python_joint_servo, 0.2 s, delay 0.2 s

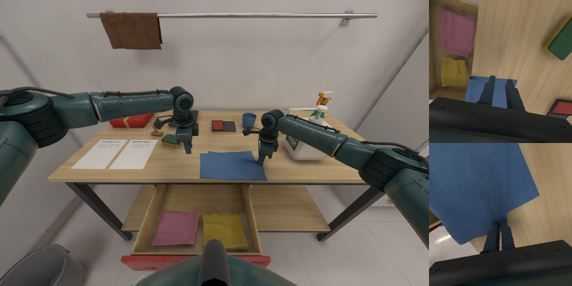R joints 75 32 -79 71 78 -88 -38, 561 -203 764, 0 1 -100, 97 -23 0, 6. L joints 99 23 -103 79 95 -79 -35, 551 101 850, 11 0 -99, 99 0 11, 23. Torso joints 275. Base. Head 0 38. Camera 115 0 1216, 79 0 -62, 0 -100 0
right.servo_j([1.311, 0.557, -1.384, 1.247, 1.357, -1.542, -0.670])
right.gripper.move(0.006)
left.servo_j([1.727, 0.398, -1.795, 1.377, 1.656, -1.383, -0.604])
left.gripper.move(0.023)
torso.move(0.275)
base.move(0.000, 0.000, 0.000)
head.move(-0.001, 0.663)

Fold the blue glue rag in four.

right.servo_j([1.309, 0.551, -1.390, 1.243, 1.348, -1.542, -0.668])
right.gripper.move(0.002)
left.servo_j([1.727, 0.397, -1.795, 1.374, 1.656, -1.383, -0.606])
